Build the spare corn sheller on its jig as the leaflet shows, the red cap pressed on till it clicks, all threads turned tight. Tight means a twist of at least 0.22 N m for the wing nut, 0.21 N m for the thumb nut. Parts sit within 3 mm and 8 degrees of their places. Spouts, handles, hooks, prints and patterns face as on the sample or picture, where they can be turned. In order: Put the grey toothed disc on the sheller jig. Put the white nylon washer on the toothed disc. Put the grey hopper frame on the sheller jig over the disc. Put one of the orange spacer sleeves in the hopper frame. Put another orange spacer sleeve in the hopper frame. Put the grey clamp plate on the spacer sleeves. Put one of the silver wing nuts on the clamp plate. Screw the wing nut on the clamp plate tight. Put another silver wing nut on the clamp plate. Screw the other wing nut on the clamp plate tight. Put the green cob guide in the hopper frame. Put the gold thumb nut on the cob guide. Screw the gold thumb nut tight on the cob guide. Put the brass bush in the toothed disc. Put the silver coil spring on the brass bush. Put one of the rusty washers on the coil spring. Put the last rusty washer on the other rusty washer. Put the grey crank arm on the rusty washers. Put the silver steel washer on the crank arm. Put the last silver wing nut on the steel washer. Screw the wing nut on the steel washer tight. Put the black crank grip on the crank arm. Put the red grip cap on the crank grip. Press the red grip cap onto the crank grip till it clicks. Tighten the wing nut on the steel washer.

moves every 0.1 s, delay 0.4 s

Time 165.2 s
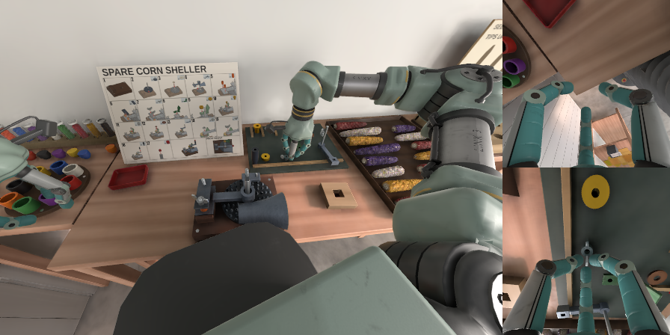C548 R533599356500600500535500594011t500487646i512507647m488507647e597535327 L401569289500600500599500512045t500530646i527485647m474484646e362520231 E478547

Rt500504497i494496496m505497496
Rt500508495i489493492m510494492
Rt500511494i486492491m513493491
Rt500510495m512494493
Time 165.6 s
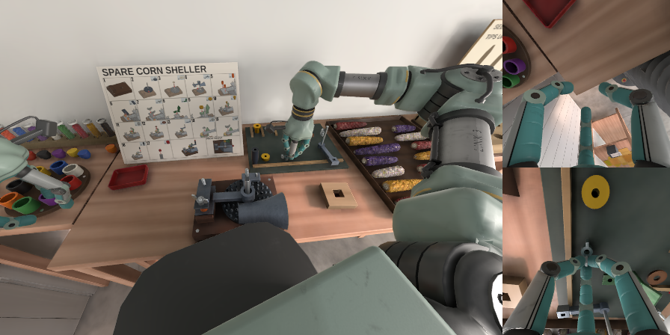C548 R533599356500600500535500594003t500491647i509505647m493504648e597535327 L401569289500600500599500512045t500530646i527485647m474484646e362520231 E478547

Rt500508496i490494494m509495495
Rt500506497i492495495m507496496
hold
Ri492494495
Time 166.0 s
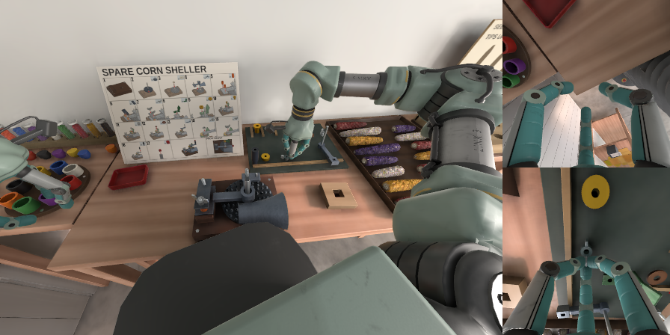C548 R533599356500600500535500594000t500492646i507504646m495503645e597535327 L401569289500600500599500512045t500530646i527485647m474484646e362520231 E478547

Rm507496496
hold
hold
R500488499
R498477498500499500500
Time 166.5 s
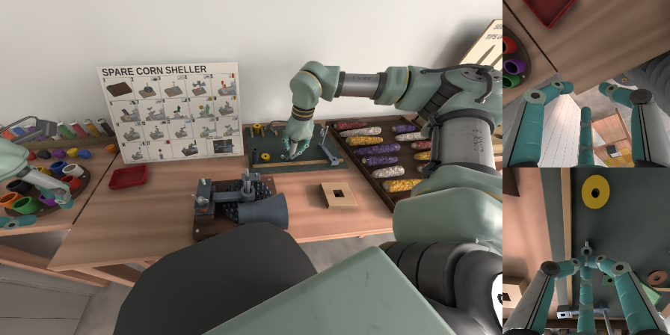C548 R533599356500600500535500594000t500492646i508505646m495503646e597535327 L401569289500600500599500512045t500530646i527485647m474484646e362520231 E478547

R492465495500495500500
R483460489500489500500
R469463481500480500500
R456469474500472500500
R446475468500466500500
